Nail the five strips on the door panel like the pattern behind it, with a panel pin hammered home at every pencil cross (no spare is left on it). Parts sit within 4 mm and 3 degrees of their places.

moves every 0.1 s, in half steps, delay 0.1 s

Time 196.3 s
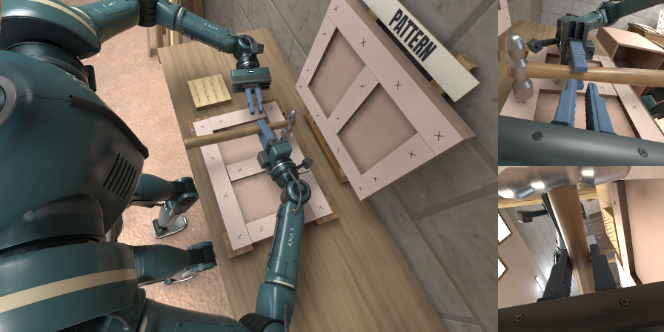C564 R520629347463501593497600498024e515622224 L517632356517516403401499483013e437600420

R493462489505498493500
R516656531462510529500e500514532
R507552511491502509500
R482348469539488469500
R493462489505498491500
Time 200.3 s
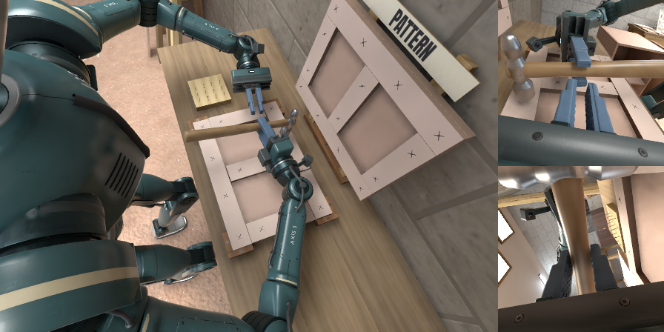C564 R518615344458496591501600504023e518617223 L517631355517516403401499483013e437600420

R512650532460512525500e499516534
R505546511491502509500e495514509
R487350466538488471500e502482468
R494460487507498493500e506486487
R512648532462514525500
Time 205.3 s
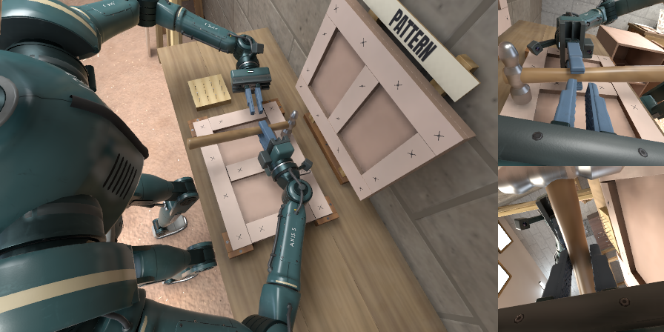C564 R520625345462501592492600496024e517620224 L517632356517516403401499483013e437600420

R494462485507498493500
R511652534460512523500
R504550513491502509500
R487352466540488473500
R496460487507498493500
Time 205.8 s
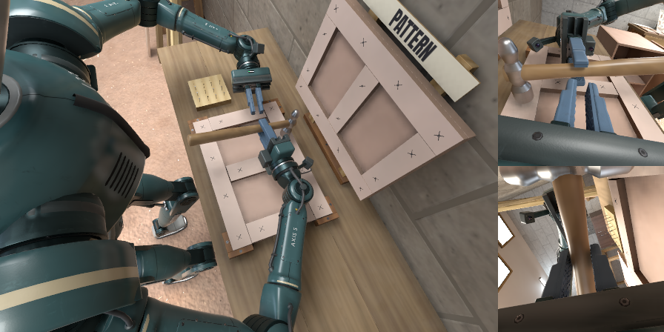C564 R519619343460498592497600501023e518617221 L517632355517516403401499483013e437600420

R511650534460512523500
R504550513490502511500
R485352464540488473500
R494458485507498491500
R513650538460512523500
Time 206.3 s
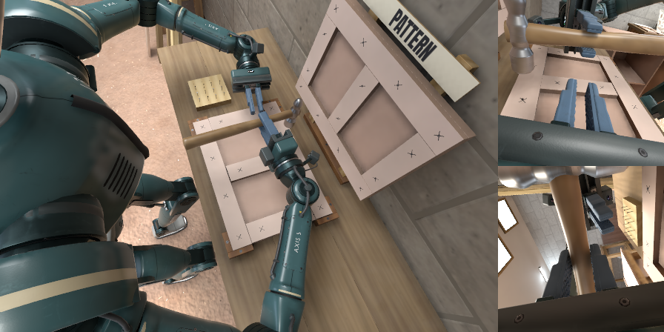C564 R519620343461501592497600498023e518617221 L516631355517516403401500483013e437600420

R509592534469512516500
R492412499506502485500
R486392484512498484500
R495452495
R500498502
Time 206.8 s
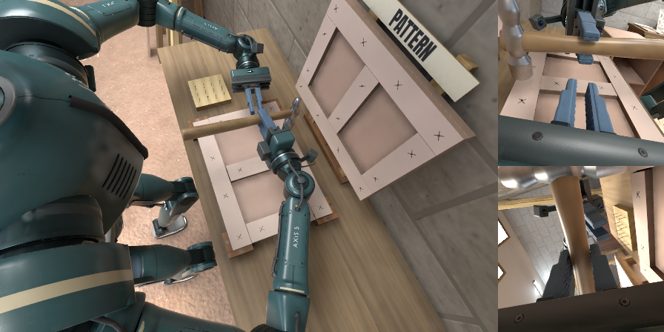C564 R519621346465507593496599490023e520613222 L517632355517516403401499483013e437600420

hold
R499490494505498497500
R495450475521492493500e492506483
R495438463529488492500e485516478
R508572501490502515500
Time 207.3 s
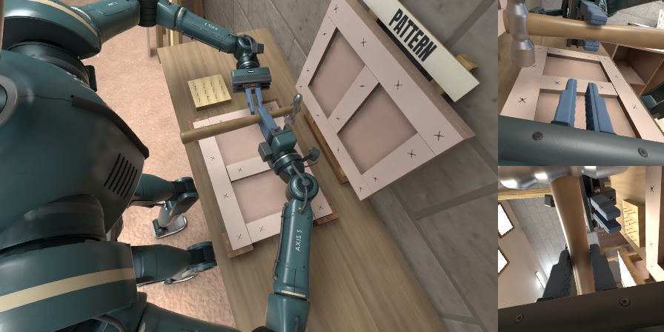C564 R519614342460497592499600502023e519614219 L517632355517516403401499483013e437600420

R518696541453514534500
R503550510491502509500
R485352464540490473500
R496460487505498493500
R511650534460510523500
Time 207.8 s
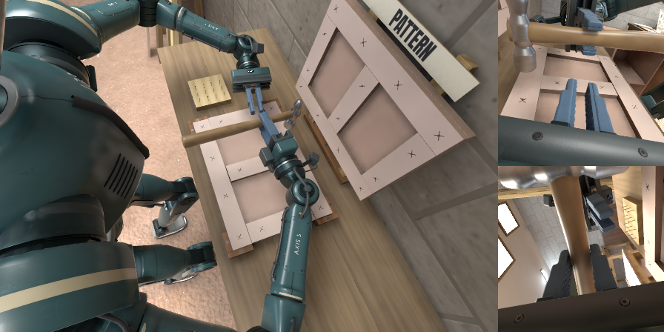C564 R519620343462502592495600496023e518616220 L516631355517516403401500483013e437600420

R504546513493502509500
R485350466540490473500
R494456487507498493500
R511646534463510521500
R504550513491502509500e499506510
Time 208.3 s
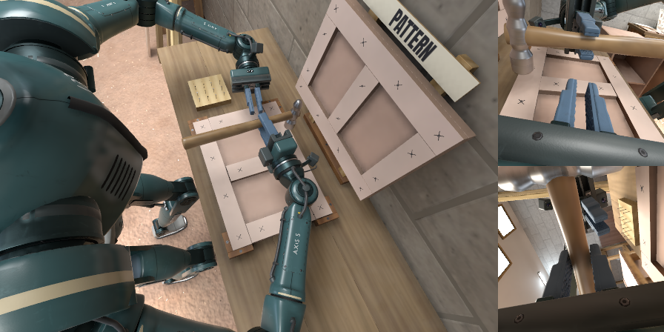C564 R521634346464508593487598486023e518618224 L517632355517516403401499483013e437600420

R487350464540490475500
R494460487507498493500
R511648534461510521500
R504548513491502509500
R487352464540490475500
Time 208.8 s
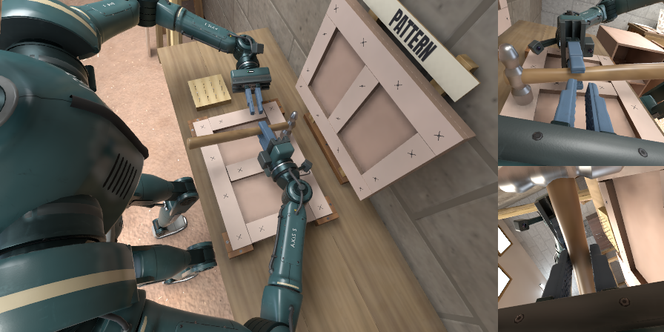C564 R520625344463503593491599493024e518618223 L517632356517516403401499483013e437600420

R494460487507498493500
R511648534461510521500
R504548513493502509500
R487354466540490475500
R496460487507498493500
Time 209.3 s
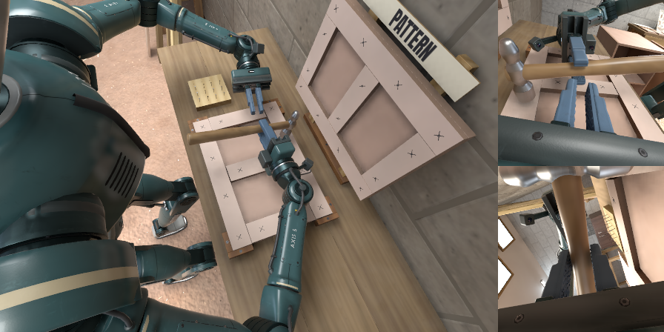C564 R519616342461498592497600501023e517617220 L517631355517516403401499483013e437600420

R511648534461510521500e507506537
R504550513491502509500e501506510
R487354466540490475500
R494460487507498493500
R511650534460510523500
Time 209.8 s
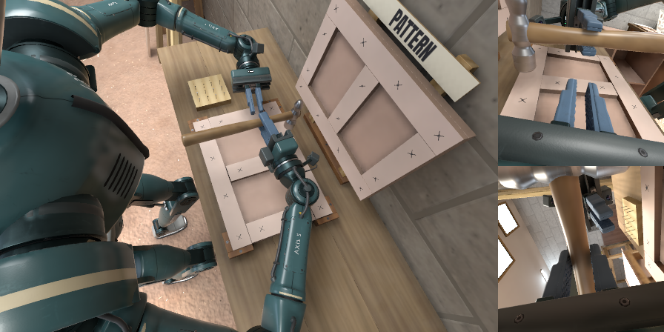C564 R520627344463506593491599490023e518616220 L517631355517516403401500483013e437600420

R505548511491502509500
R487352464540490473500
R494458485507498493500
R511648534460510523500
R504546513491502509500
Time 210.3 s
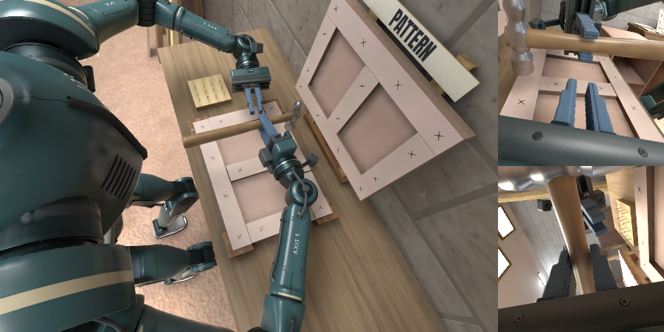C564 R521633346464509593487598486023e518618224 L517632355517516403401499483013e437600420

R487354466540490475500
R494458487509498493500
R511650534460510523500e507508539
R504546513491502509500e501504510
R487348464540490473500e499482464
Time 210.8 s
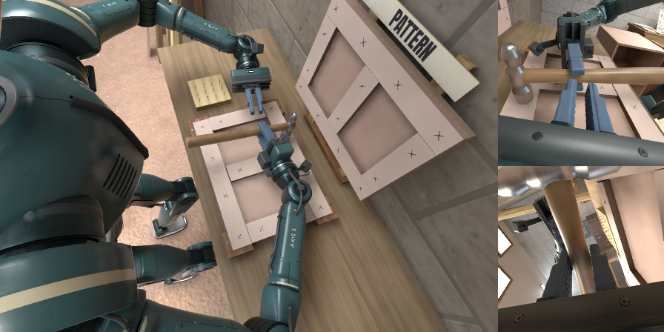C564 R520626345463503593490599493024e518618223 L517632356517516403401499483013e437600420

R494456485509496493500
R511652536458512522500
R507594533470512512500
R490414499507502477500
R486392484513496480500
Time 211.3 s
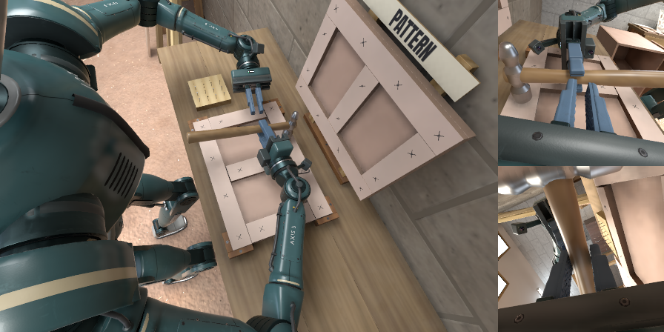C564 R519622346466509594495599488023e520613222 L517632355517516403401499483013e437600420

R493452493
hold
R500500500502500498500
R500498500
R502498500 L498500502502500500500
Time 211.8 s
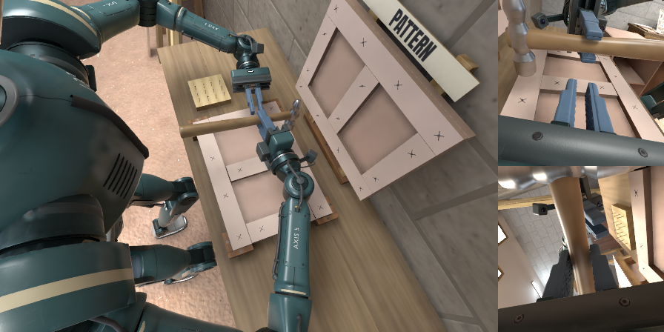C564 R519621345465509593497599489023e521611221 L517632355517516403401499483013e437600420

R509500493502500498500 L492500517508498501500
R516502484 L481500534514494504500
R521502477505500497500 L470500552522488505500
R524502473 L462502567527486506500
R529506468505500497500 L456504583529486506500
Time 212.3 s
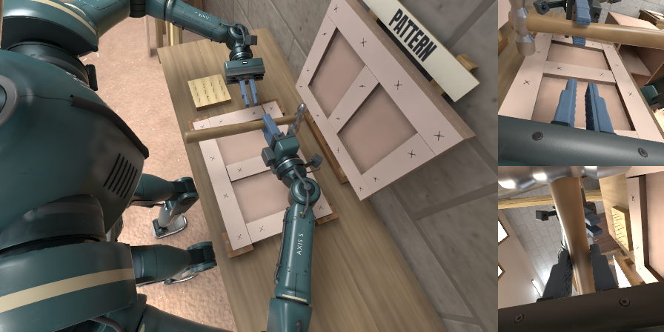C564 R523621341465507594498600491023e519613218 L511632366523532408403499475013e427593424

R533506466505500497500 L451504590529486508500
R536506463506500497500 L449506592523490507500
R536506461 L449508590516494504500
R538506461504500499500 L449512592510496503500
R538506463506500497500 L447512591506498503500
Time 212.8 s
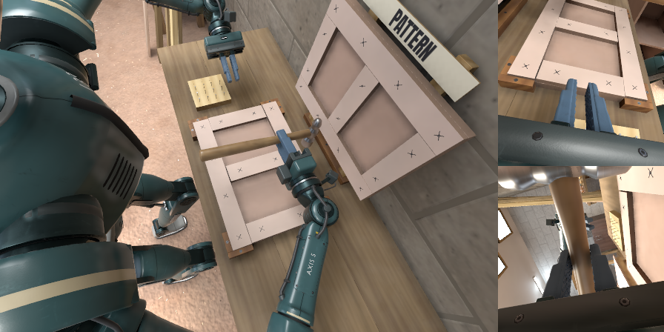C564 R533623331465504594499600495023e516614213 L497634391529549418406499467013e410586426

R533506464506500497500 L447514590
R531506466 L448520586
R528504472504498499500 L455540573
R523502477 L466560556
R519502480505500497500 L481562534
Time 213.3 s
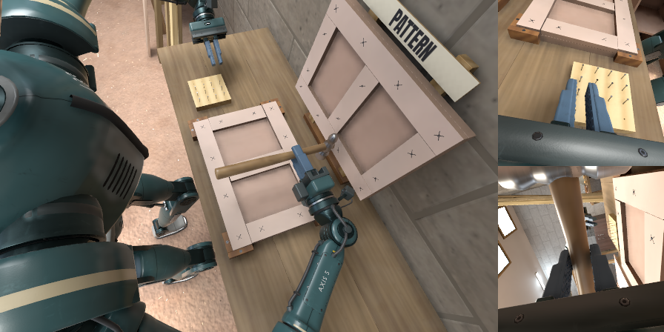C564 R541625322464500593500600499023e515615212 L484643412528550418406499467013e407586426

R516500484 L492548515e518510501
R509500491 L497526504
hold
hold
R498498500
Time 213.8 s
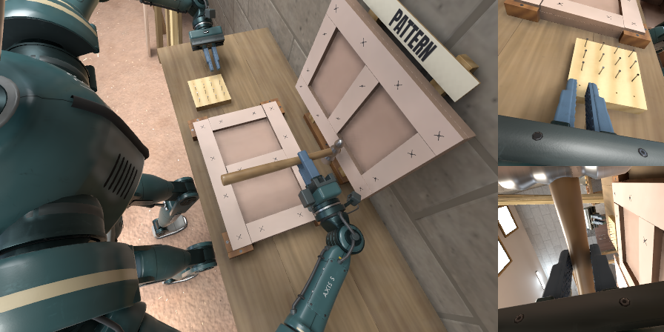C564 R543625320465500594501600501023e515615211 L483649414528550418406499467013e409588426

hold
hold
L506504483504500501500
L513508465506500501500
L514510460506500503500
L513510462504500503500
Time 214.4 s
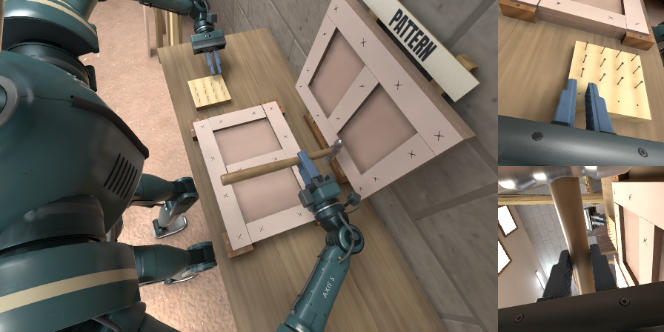C564 R543625320465500594501600501023e515615211 L486651407527554420406499467013e409587426

L510508469
L507506477502500500500
hold
hold
L500500500
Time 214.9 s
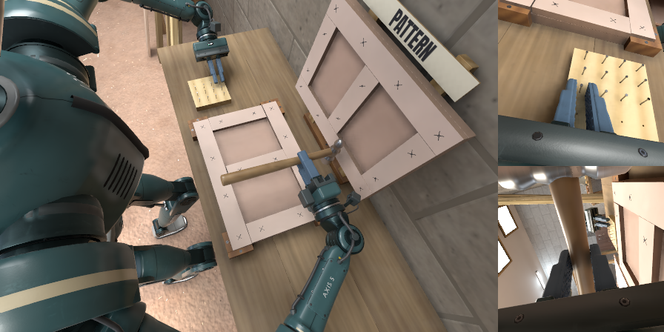C564 R543625320465500594501600501023e515615211 L487652403527555421406499467013e409588426

L500500500500500500487
hold
hold
hold
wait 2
L500478500500500500507
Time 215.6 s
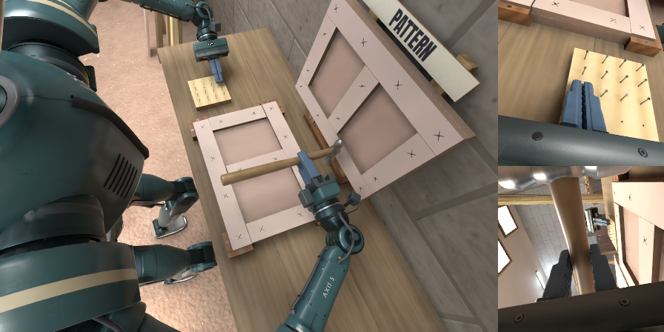C564 R543625320465500594501600501023e515615211 L487652403527555421406499467002e409588426

L503458496
L513452482
L527460465
L544474444
L557490425500500500507
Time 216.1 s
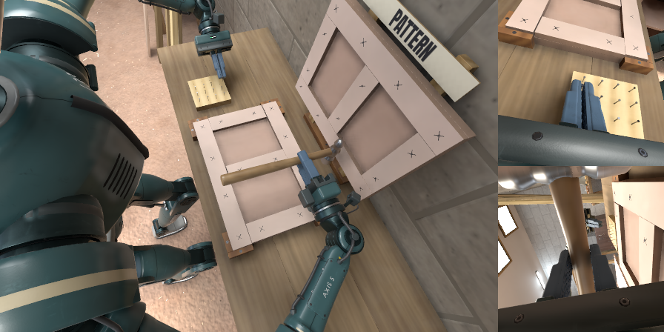C564 R543625320465500594501600501023e515615211 L495642393527555421406498467003e409586426

L562498416
L564500418498498498500e557514498
L564500418e559512496
L566500418496500497500e564514493
L566500418496500499500
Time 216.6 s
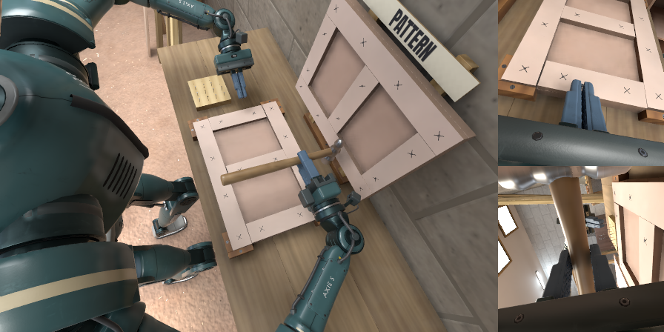C564 R543626320465500594501600501023e515615211 L511642373527553420406499467003e425590425

L568498421496498497500
L568500419494500497500
L568500421494500497500
L568500421494498497500
L568498421494498497500
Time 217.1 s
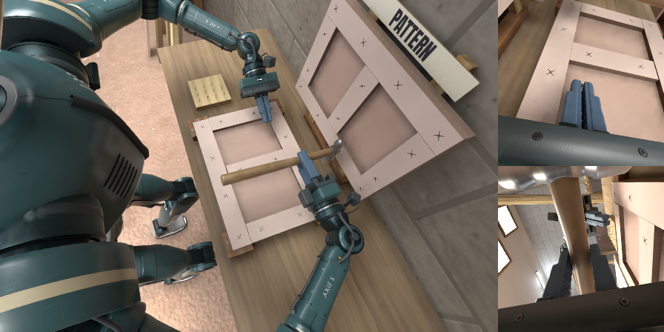C564 R543625320465500594501600500023e515615211 L529642351529549418406499467003e445596419

L566500420494500497500
L566500418494500497500e575512452
L561504422
L555506423498498498500
L540512433498498500500
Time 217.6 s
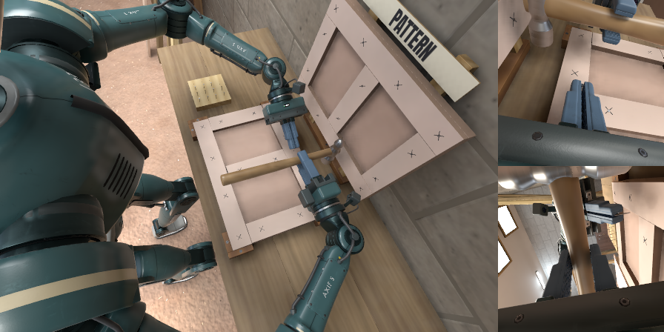C564 R543625320465500594501600501023e515615211 L547643330529545416406500467003e464600405

L524518443
L513522465
L504524488
L498520498
L500512500
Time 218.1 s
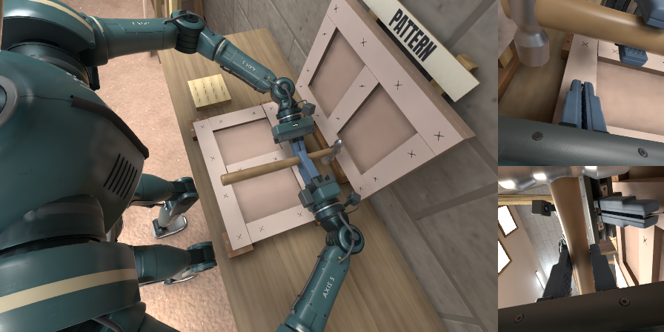C564 R543625320465500594501600501023e515615211 L550648322530544416406499466003e469604399

L500512500
hold
L498510502502500500507
L498510502
L498510502
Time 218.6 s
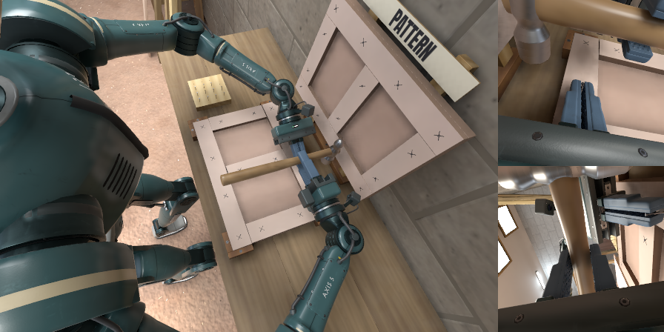C564 R543625320465500594501600501023e515615211 L551649322530544416406500466003e469605399

L498508500
L498512500
L498514502
L500508502500500500507
hold
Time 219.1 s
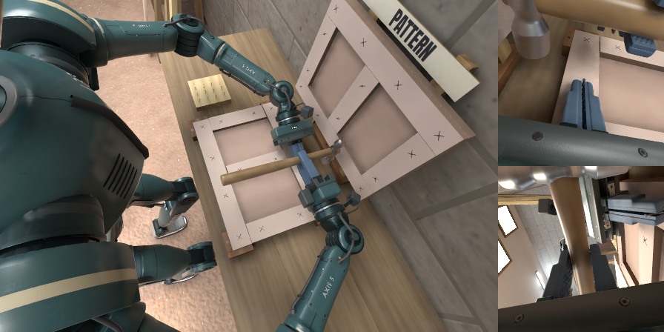C564 R543625320465500594501600501023e515615211 L550651322530544415406500466001e468606398

hold
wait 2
R478454495510494485500 L500506500504500503490
R457408490520490471500
R449388487523488463500e500470470
R451424487516490470500e498474471
